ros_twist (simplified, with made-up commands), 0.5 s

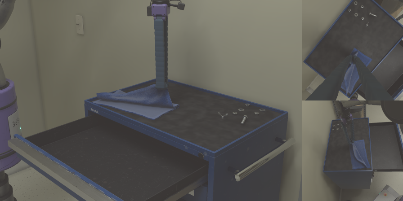R 767 -57 1062, 1 1 -100, -21 -98 -1, 3. Camera 751 -1533 1530, -2 94 -35, 100 1 -2

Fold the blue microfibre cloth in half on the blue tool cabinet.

twist: {linear: {x: -0.040, y: -0.124, z: -0.006}, angular: {x: 0.00, y: 0.00, z: 0.64}}
gripper: {position: 0.000}
